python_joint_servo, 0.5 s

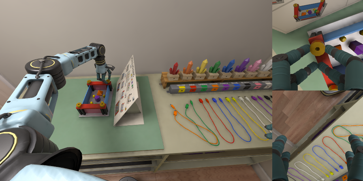R joints -25 118 31 108 115 -85 -46, 431 -339 274, 0 0 -100, 24 97 0, 112, tips 19 -66 131, 19 66 131, -19 66 131, -19 -66 131. L joints 89 54 -100 49 97 -81 3, 554 495 118, 0 0 -100, -99 -14 0, 23, tips 18 19 131, 19 -20 131, -19 -7 127, -19 8 127. Torso joints 701. Base. Head 27 45. Camera 127 37 603, 63 32 -71, 45 -89 0
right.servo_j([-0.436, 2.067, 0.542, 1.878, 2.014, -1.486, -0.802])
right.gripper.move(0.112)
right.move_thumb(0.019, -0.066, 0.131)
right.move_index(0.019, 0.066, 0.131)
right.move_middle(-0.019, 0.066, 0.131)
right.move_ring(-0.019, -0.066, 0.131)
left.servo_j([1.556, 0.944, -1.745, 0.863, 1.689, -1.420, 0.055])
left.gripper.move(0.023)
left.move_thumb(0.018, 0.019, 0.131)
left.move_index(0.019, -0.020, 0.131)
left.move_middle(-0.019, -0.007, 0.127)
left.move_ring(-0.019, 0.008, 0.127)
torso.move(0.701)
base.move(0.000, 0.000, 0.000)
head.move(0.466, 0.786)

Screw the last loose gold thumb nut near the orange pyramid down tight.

left.servo_j([1.518, 0.839, -1.676, 0.720, 1.659, -1.442, -1.201])
left.gripper.move(0.008)
left.move_thumb(0.019, 0.014, 0.129)
left.move_index(0.019, -0.011, 0.128)
left.move_middle(-0.019, -0.011, 0.128)
left.move_ring(-0.019, 0.012, 0.128)
